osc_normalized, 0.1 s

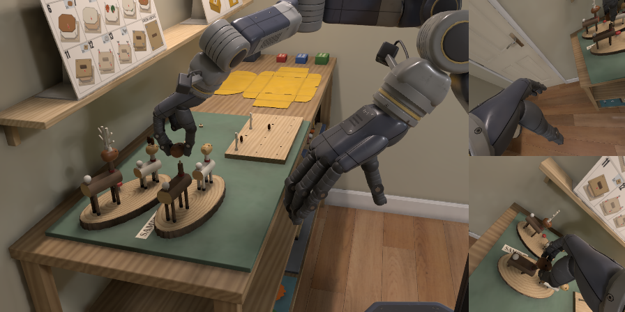R 637 82 168, -3 0 -100, 93 -37 -3, 20, tips 15 27 124, 23 63 125, 6 62 125, -10 42 56, -22 41 51. L 374 381 233, 0 0 -100, -99 -17 0, 96, tips 15 12 123, 21 -106 124, 4 -106 125, -13 -107 122, -28 -104 102. Base. Camera 475 897 565, 5 -89 -45, -100 -4 -3

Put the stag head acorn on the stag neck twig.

[-0.005, 0.003, -0.007, 0.006, 0.002, 0.000, 0.88, 0.000, 0.000, 0.000, 0.000, 0.000, 0.000, 0.000, 0.000, 0.000, 0.000, 0.000, 0.000, 0.000, 0.000, 0.000, 0.000, 0.000, 0.000, 0.000, 0.000, 0.000, -1.00, 0.000, 0.000, 0.000, 0.000, 0.000, 0.000, 0.000, 0.000, 0.000, 0.000, 0.000, 0.000, 0.000, 0.000, 0.000, 0.000, 0.000, 0.000]
